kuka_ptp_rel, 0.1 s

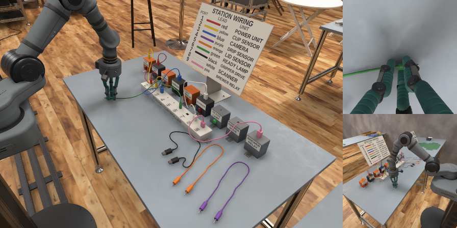R joints -38 24 42 112 1 36 -99, 498 198 16, -10 8 -99, -99 -7 9, 17. Torso joints 754. Base. Camera 180 -791 694, 45 65 -62, 82 -57 0

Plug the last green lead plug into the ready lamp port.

PTP_REL {A1 0.15, A2 -0.17, A3 -1.07, A4 0.11, A5 -0.56, A6 1.08, A7 0.05}
GRIP(0.0)
